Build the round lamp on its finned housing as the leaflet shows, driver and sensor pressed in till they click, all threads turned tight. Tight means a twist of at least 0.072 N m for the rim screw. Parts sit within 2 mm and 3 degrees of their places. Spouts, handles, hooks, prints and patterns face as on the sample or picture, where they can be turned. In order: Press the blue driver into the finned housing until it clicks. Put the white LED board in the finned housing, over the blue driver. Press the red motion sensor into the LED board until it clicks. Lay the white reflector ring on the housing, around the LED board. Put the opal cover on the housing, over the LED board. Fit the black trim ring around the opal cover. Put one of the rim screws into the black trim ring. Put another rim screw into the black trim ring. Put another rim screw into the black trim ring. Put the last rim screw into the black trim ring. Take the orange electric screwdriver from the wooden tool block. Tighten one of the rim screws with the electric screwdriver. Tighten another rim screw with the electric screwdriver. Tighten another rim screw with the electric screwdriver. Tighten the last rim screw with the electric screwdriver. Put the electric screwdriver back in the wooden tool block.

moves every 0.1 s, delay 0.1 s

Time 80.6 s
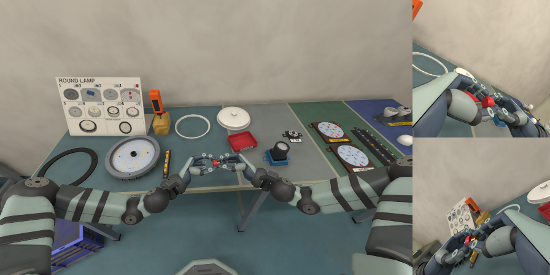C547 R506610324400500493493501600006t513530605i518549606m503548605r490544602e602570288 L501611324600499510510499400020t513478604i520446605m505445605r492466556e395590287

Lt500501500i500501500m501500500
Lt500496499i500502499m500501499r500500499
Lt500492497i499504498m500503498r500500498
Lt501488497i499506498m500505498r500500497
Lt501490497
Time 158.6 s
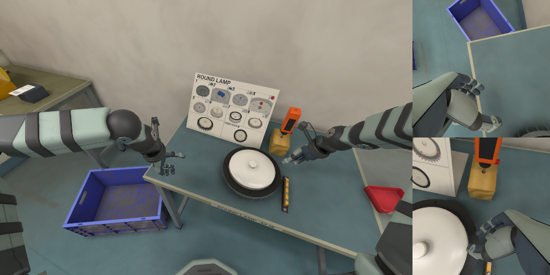C547 R569626336431571488553562558010t513523605i513556605m505536562r492534556e576522281 L466619331569565532564425515056t513495604i517426605m503426605r489426602e401543285

R498500492508483497500t500503500i500496500r500499500 L452492493
R499500492508483497500m500500501r500500501 L457493494
R499499492508484498500t501506498i501493498m500500499r500501500 L465494495
R499500492507484498500t500499500i500500501m500499500 L474495496
R500500492508484497500t500502500i500498500 L483496497
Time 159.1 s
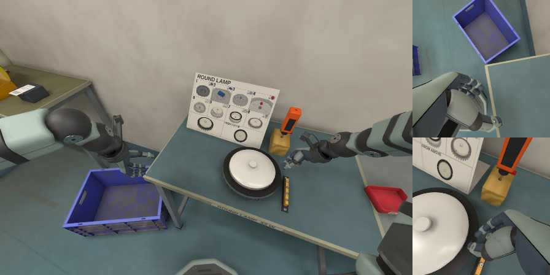C547 R569626332440577478534549581004t513527604i513551605m505537562r492534555e577521280 L443615328569565532564425514056t513495604i517426605m503426605r489426602e386546270

R500500492508484497500t500510497i501491496m500500499r500500498 L491498499
R499499492508484498500t500500501i500501500m500500501r500499500
R499499491508484498500
R500500491508484497500m500500501r500500501
R499500491507484497500
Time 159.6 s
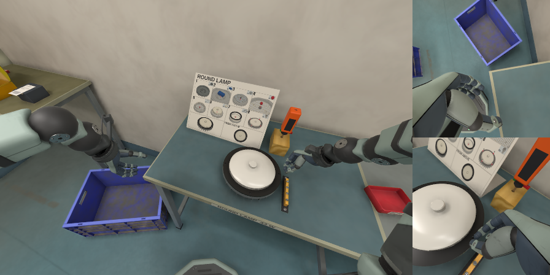C547 R569626328451583473508535593000t513530604i514548604m505536562r492533555e579521279 L438614328569565532564425515056t513495604i517426605m503426605r489426602e383546267

R499500491507484497500
R499500491508484498500
R499499492508484498500
R499499491508483497500
R499500491508483497500e499501503
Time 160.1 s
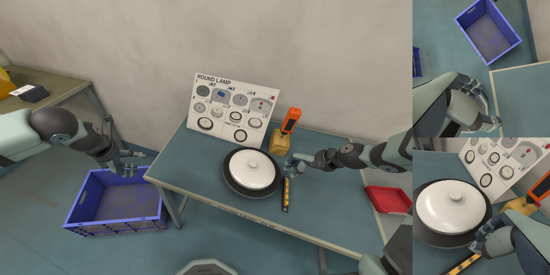C547 R569627324464589473481521596003t513528605i513551605m505536563r492534555e580522278 L438614328569565532564425515056t513495604i517426605m503426605r489426602e383546267

R499500491508484498500
R499500491507484498500
R499500491508484497500
R499500491508484497500
R499500491508484497500
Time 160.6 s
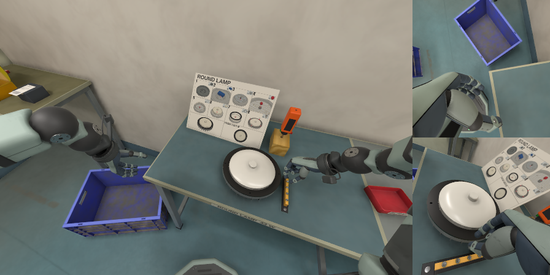C547 R569627319476594477452509587003t513528605i513551605m505536563r492534555e581522278 L438614328569565532564425515056t513495604i517426605m503426605r489426602e383546267

R499500490508483497500
R499501491508483498500
R500502491507484498500
R500502491507484497500
R499502491508484497500
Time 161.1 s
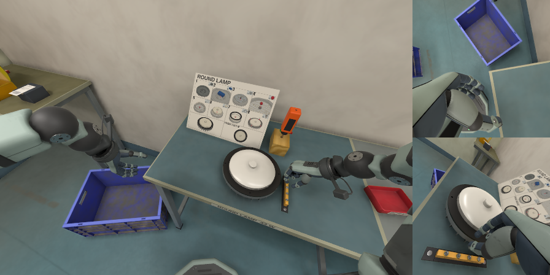C547 R569628315487598486428500569003t513528605i513551605m505536563r492534555e581523279 L438614328569565532564425515056t513495604i517426605m503426605r489426602e383546267

R499502491508484498500
R499503491508484498500
R499504492508484497500
R500506492507485497500
R500515490504490498500
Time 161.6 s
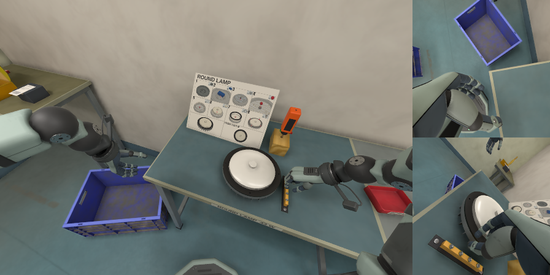C547 R569630312494600498410496544003t513528605i513551605m505536563r492534555e581524280 L438614328569565532564425515056t513495604i517426605m503426605r489426602e383546268

R500524488
R500524491
R500518496
R500510498
hold
